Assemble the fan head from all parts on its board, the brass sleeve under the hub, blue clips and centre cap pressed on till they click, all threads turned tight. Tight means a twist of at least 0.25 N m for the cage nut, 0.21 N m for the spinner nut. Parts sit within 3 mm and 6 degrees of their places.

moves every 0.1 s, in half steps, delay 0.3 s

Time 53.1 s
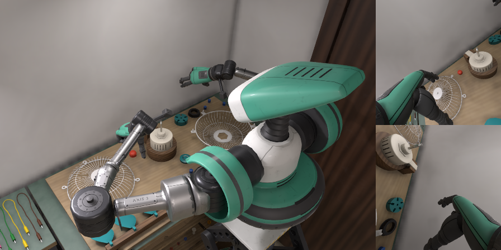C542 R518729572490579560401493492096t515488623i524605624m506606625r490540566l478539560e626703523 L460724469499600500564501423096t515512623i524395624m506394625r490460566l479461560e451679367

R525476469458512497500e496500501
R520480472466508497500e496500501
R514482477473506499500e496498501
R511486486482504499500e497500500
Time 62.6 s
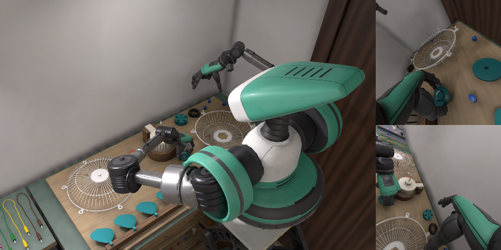C542 R530723558500600500402500518096t515488623i524605624m506606625r490540566l478539560e625703523 L506774510500600500440500420046t515484625i524424626m506423625r490457556l478459551e461704417

L448418479500472500500e476456456
L434438473499470499500
L421462466499470499500
L412486460499472499500
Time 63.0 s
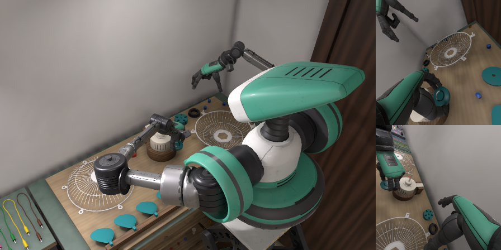C542 R530723558500600500402500518096t515488623i524605624m506606625r490540566l478539560e625703523 L497755506500600501457501410046t515484625i524424626m506423625r490457556l478459551e454693409

L407502460499474501500
L407514460499474501500
L407520460500474500500e497496446
L409522460500474500500e499494451
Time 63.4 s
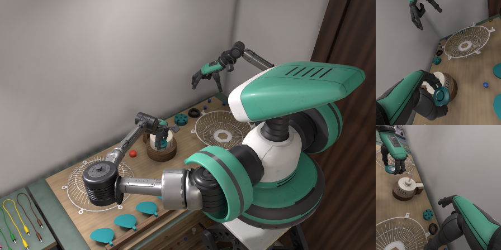C542 R530723558500600500402500518096t515488623i524605624m506606625r490540566l478539560e626702523 L480748498501600500477501403046t515484625i524424626m506423625r490457556l478459551e450688396

L409524460499474501500e500494458
L409524460499474501500
L409524460500474500500
L409524460500474500500
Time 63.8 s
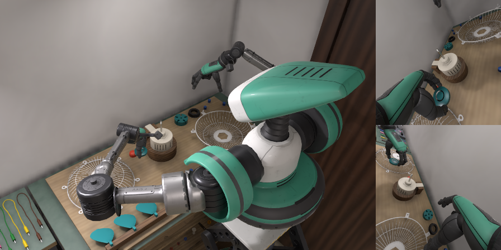C542 R530723558500600500402500518096t515488623i524605624m506606625r490540566l478539560e626702523 L460752490500600500497500400046t515484625i524424626m506423625r490457556l478459551e449688384

L409524460499474501500
L411524462499474501500
L415522463501474501500
L431522470501480501500
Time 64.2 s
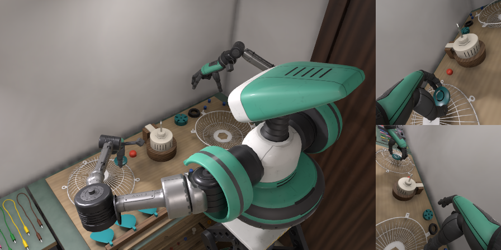C542 R530723558500600500402500518096t515488623i524605624m506606625r490540566l478539560e625703523 L440758482501600500516500401046t515484625i524424626m506423625r490457556l478459551e450688376

L455522480500488500500
L479518490499494501500
hold
hold
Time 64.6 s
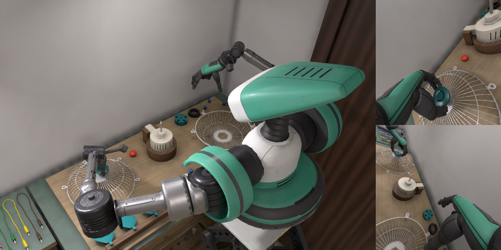C542 R530723558500600500402500518096t515488623i524605624m506606625r490540566l478539560e625703523 L424763475500600500532500405046t515484625i524424626m506423625r490457556l478459551e450689373

hold
hold
L500500500501500499500
L497504500501500496500
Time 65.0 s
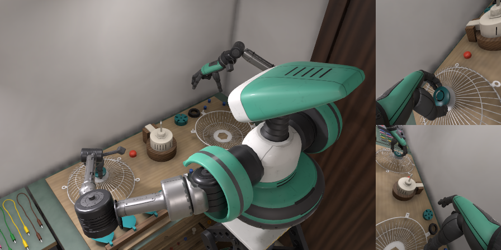C542 R530723558500600500402500518096t515488623i524605624m506606625r490540566l478539560e625703523 L422765474500600500534500406046t515484625i524424626m506423625r490457556l478459551e451690373

L494506500501500496500
L497508500500500494500
L497508500500500494500
L500510500
L500510500
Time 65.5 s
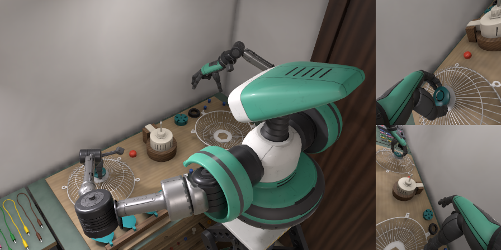C542 R530723558500600500402500518096t515488623i524605624m506606625r490540566l478539560e625703523 L422765474502600501534500406046t515484625i524424626m506423625r490457556l478459551e451690373

L500510500
L500508500
L501508499
L501508499
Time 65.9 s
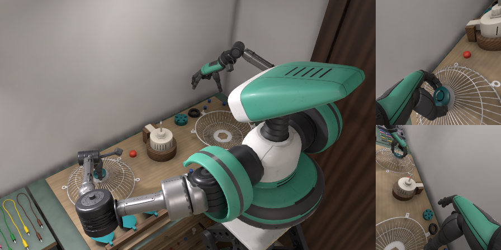C542 R530723558500600500402500518096t515488623i524605624m506606625r490540566l478539560e625703523 L422768474504600501533499406046t515484625i524424626m506423625r490457556l478459551e451691374

L500500500
Lt502490499l500499500
L500500500
hold
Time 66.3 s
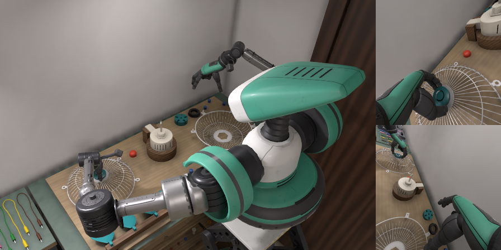C542 R530723558500600500402500518096t515488623i524605624m506606625r490540566l478539560e625702523 L422769474504600501534500406046t515484625i524424626m506423625r490457556l478459551e451692375

hold
hold
Lt500491499i499505499m500504499
Lt500496500i500502500m500502500
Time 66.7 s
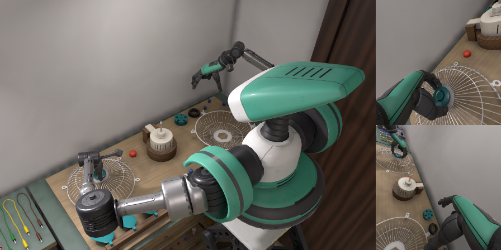C542 R530723558500600500402500518096t515488623i524605624m506606625r490540566l478539560e625703523 L421769474504600501534499406046t516485625i524424626m506423625r490457556l478458551e451692375

Lt500501500i500499500m500499500
Lt500501500
Lt500502500i500498500m500498500
Lt500502500i500498500m500498500
Lt500504500i500496500m500496500
Lt500504500i500493500m500494500r500502503l501502502
Lt499503500i500495500m500494500r500503504l500501503
Lr500501505l500501504
Lm500499500r500501503l500501503
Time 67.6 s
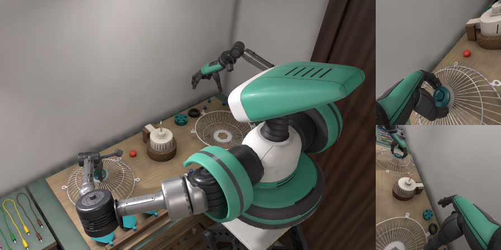C542 R530723558500600500402500518096t515488623i524605624m506606625r490540566l478539560e625703523 L422769474504600501534499406052t516488625i524421626m506421625r490457556l478458551e451692375

Lr500500502l501502504
Lr500500502
Lr500500502l501501504
Lr500500502l501500502
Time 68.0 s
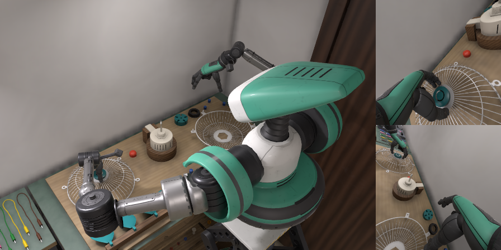C542 R530723558500600500402500518096t515488623i524605624m506606625r490540566l478539560e625703523 L422769474504600501534499406060t515491625i524416626m506415625r490459561l478460555e451692375

Lr500500502
L500488500r500500502
L499474504r500500502l500500501
L494474517500500503500
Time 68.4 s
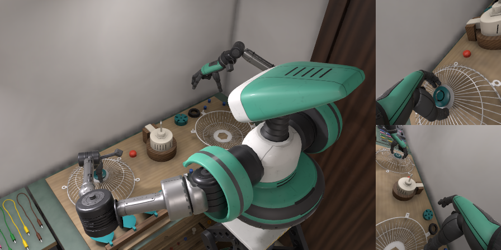C542 R530723558500600500402500518096t515488623i524605624m506606625r490540566l478539560e625703523 L422769474504600501534499406060t515491625i524416626m506415625r490459564l479461559e451692375

L489488534500500506500
L487498541500500506500
L487500535499500504500
L492500523499500504500
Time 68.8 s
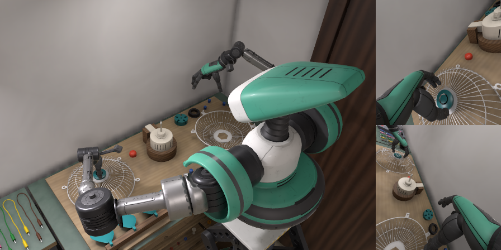C542 R530723558500600500402500518096t515488623i524605624m506606625r490540566l478539560e625702523 L421765477503600501533500406060t515491625i524416626m506415625r490459566l479461560e450691375

hold
hold
hold
hold
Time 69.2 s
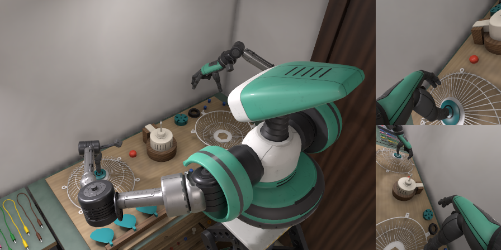C542 R530723558500600500402500518096t515488623i524605624m506606625r490540566l478539560e625703523 L418765483500600500533500406060t515491625i524416626m506415625r490459566l479461560e450692382

L500506500
L500512500
L500514500
L501514499
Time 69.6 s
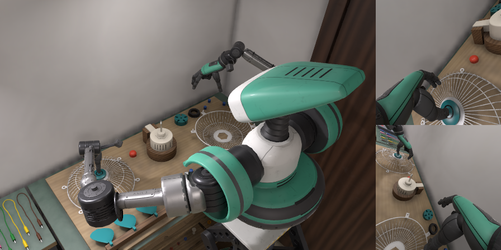C542 R530723558500600500402500518096t515488623i524605624m506606625r490540566l478539560e625702523 L418765483500600500533500406060t515491625i524416626m506415625r490459566l479461560e450692382

L500520497
L500524497t501498500
hold
Lt501497500
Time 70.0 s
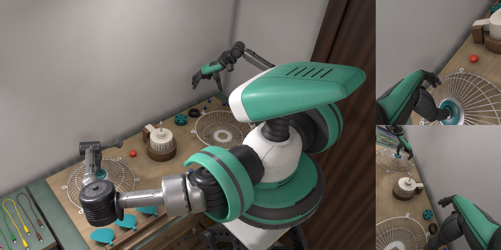C542 R530722558500600501402500518096t515488623i524605624m506606625r490540566l478539560e625702523 L419766483500600500533500406061t514492625i524416626m506415625r490459566l479461560e450693383

L499522496t501496500
hold
Lt501495500
L500524497t501495500
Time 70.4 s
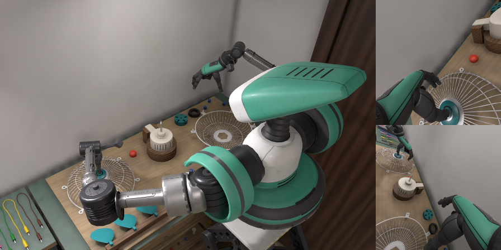C542 R530723558500600500402500518096t515488623i524605624m506606625r490540566l478539560e625703523 L419766483500600499534499406062t514493624i524416626m506415625r490459566l479461560e450693384

L500526497
L501528496t502494501
L501530496
Lt502493501
hold
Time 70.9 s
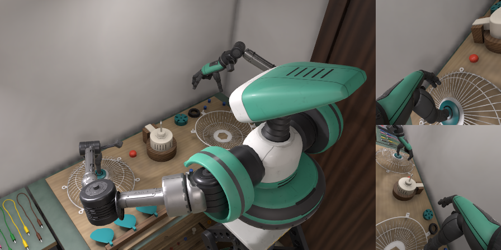C542 R530722558500600501402500518096t515488623i524605624m506606625r490540566l478539560e625703523 L419766483500600499534499406062t514493624i524416626m506415625r490459566l479461560e450693384

Lt503492501
hold
L499528496i500502500m500503500
L499514496t502493500i500504499m500505500
L501494499t501494500m500505500
L514474514504502501500i500505500m500505500
L530458535504504501500t500495500i500504500m500504500
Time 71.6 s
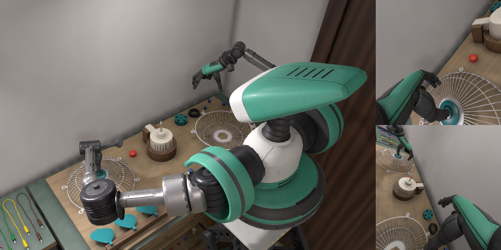C542 R530722558500600501402500518096t515488623i524605624m506606625r490540566l478539560e625703523 L419766483500600498533498406060t514492624i524417626m506417625r490459566l479461560e450693384

L548466551503506500500t500501500i499500500m501500500e497488528
L559486562503508500500t500495500i499502500m500502500l500500499e500496542
L561510566501510501500t500499500i500501500m500501500e504508552
L559530565500510500500t500497500
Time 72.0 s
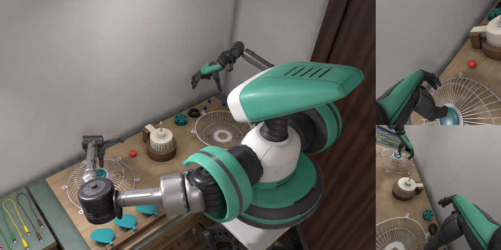C542 R530723558500600500402500518096t515488623i524605624m506606625r490540566l478539560e625703523 L423761488500600500532499405048t515485624i524422625m506423625r490459566l479461560e450692384

L557542562500510500500t500494499i500504500m500504499r500500498l500499498
L557544559500510500500t500499500i500501500m500501500r500500501l500500501
L554542557500510500500m500499500r500500501
L549538552500508500500
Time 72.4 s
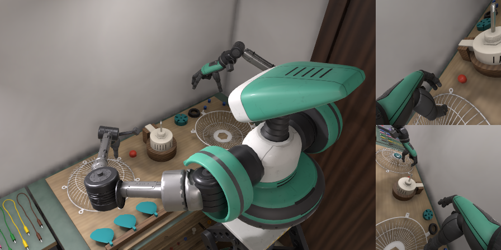C542 R530723558500600500402500518096t515488623i524605624m506606625r490540566l478539560e625702523 L436764502500600500525500403045t515483624i524423625m506424625r490459566l478461559e451693395

L538528541501506501500i500499500m500499500
L527520527503504500500
L513510513
hold
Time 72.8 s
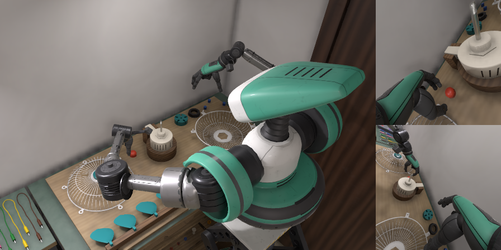C542 R530723558500600500402500518096t515488623i524605624m506606625r490540566l478539560e625702523 L447773513500600499518499402043t515482624i524424625m506423625r490459566l478461560e455699407

hold
hold
hold
L500504497e499494501
L501508496
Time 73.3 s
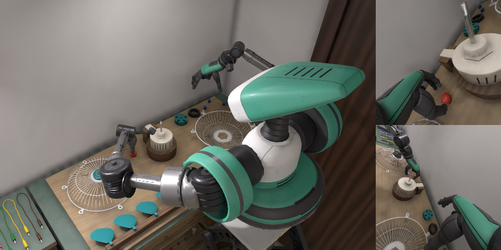C542 R530723558500600500402500518096t515488623i524605624m506606625r490540566l478539560e625702523 L449775516500600500517500401043t515482624i524424625m506424625r490459566l478461560e457701411

L501508496
L501510496
L500510497
L500510497
L500510500
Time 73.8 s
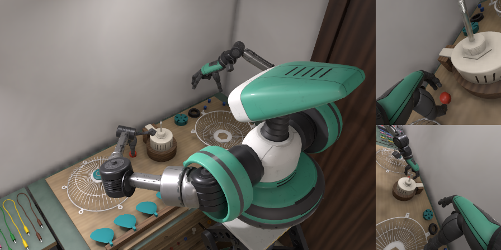C542 R530723558500600500402500518096t515488623i524605624m506606625r490540566l478539560e625702523 L450776516500600501517500401043t515482624i524424625m506424625r490459566l478461560e457700411

L500510500
L500510500
L500510500
L501510499
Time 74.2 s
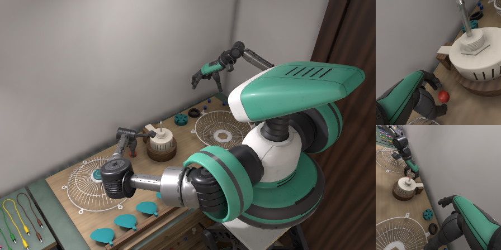C542 R530723558500600500402500518096t515488623i524605624m506606625r490540566l478539560e625702523 L449778515500600500517500401043t515482624i524424625m506424625r490459566l478461560e457701411

L501510499
L500510500
L500510500
L500510500
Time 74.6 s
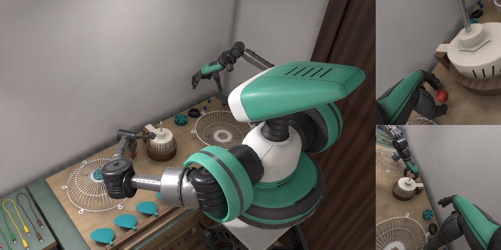C542 R530723558500600500402500518096t515488623i524605624m506606625r490540566l478539560e625702523 L449781515500600500517500401043t515482624i524424625m506424625r490459566l478461560e458703412

L500508500
L500500500
hold
hold
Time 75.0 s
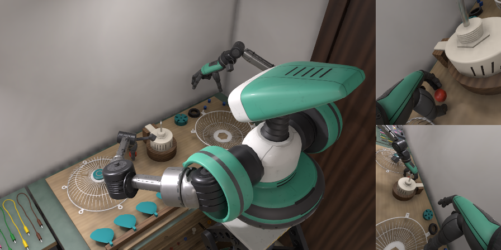C542 R530723558500600500402500518096t515488623i524605624m506606625r490540566l478539560e625702523 L449783515500600501517500401044t515483624i524424625m506424625r490459566l478461560e458704412

hold
hold
hold
L501498499t500498500i500501500m500501500
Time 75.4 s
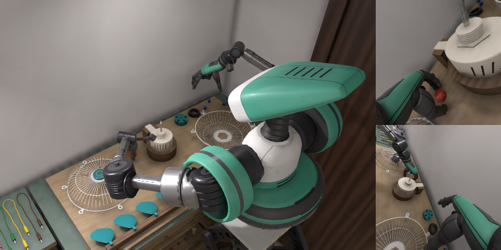C542 R530723558500600500402500518096t515488623i524605624m506606625r490540566l478539560e625702523 L449783515500600500517500401044t515483624i524424625m506424625r490459566l478461560e458704412

L501496499t500495500i500505500m500505500
Lt500495500
Lt500495500i500505500m500505500
Lt500496500i500505500m500505500
Lt500496500
Lt500496500i500505500m500505500
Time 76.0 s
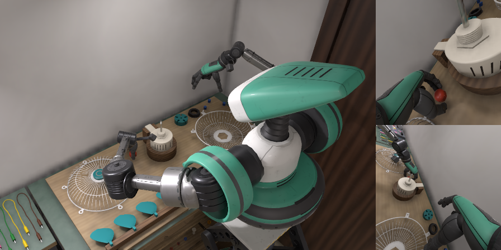C542 R530723558500600500402500518096t515488623i524605624m506606625r490540566l478539560e625702523 L450782515500600500517500401035t515479624i524428625m506428625r490459566l478461560e458703412

Lt500496500i500505500m500505500
Lt500501500i500502500m500499500
Lt500493498i500502499m500502499r500500499l501500499
Lt501486497i499504499m500504498r500500497l501500497
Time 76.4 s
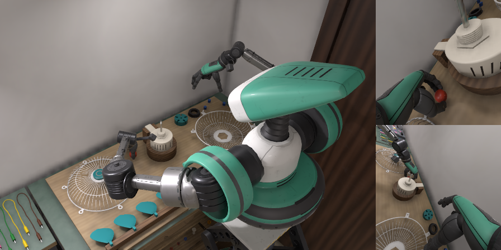C542 R530723558500600500402500518096t515488623i524605624m506606625r490540566l478539560e625702523 L450782515500600500517500401027t515475625i524433625m506433625r490459566l478461560e458703412

Lt501483496i499505499m500507498
L500496497t501488497m500506498r500500497
L506484489i499506498m500507498r500500497l501499497
L513470476i499507498
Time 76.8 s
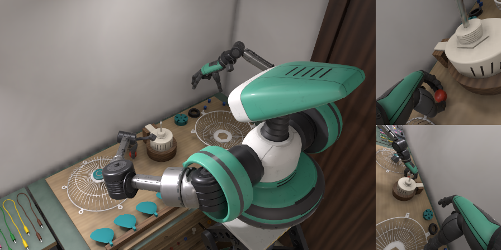C542 R530723558500600500402500518096t515488623i524605624m506606625r490540566l478539560e625702523 L450782515500600500517500401025t515474624i524433625m506433625r490459565l479461558e458703412

L527466451r500500497
L540470426t501487497r500500497l500500498
L547480411t502485496m499507497l500500498
L551490407499502499500t502484496i499507498m499508497r500499497l500500498
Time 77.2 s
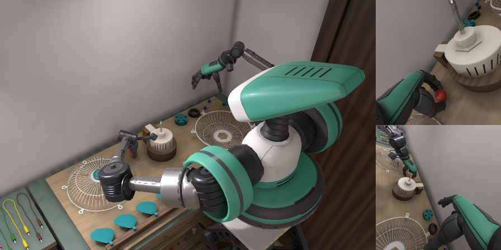C542 R530723558500600500402500518096t515488623i524605624m506606625r490540566l478539560e625702523 L451778511500600501517501401025t515474624i524434625m506433625r490459561l479460555e456702408

L552498405t502483496i499508498l500499498e492488421
L552504405m500508497e496486422
L550512408497500500500r499499498
L545522415
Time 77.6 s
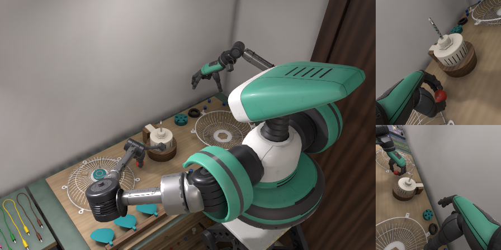C542 R530723558500600500402500518096t515488623i524605624m506606625r490540566l478539560e625702523 L461775493500600501517501401025t515474624i524434625m506433625r490459558l479460553e452699391

L531526441r499499499l500499499
L517528466t501486496i499507498r500499499
L508520486t501488497i499506499m500506498
hold
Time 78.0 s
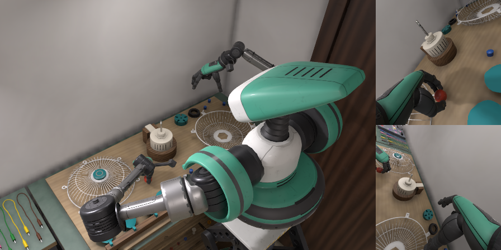C542 R530723558500600500402500518096t515488623i524605624m506606625r490540566l478539560e625702523 L471778474499600500517500401024t515473624i524434625m506433625r490458556l479459551e452698375

L500500500t501488497
hold
hold
L500504500
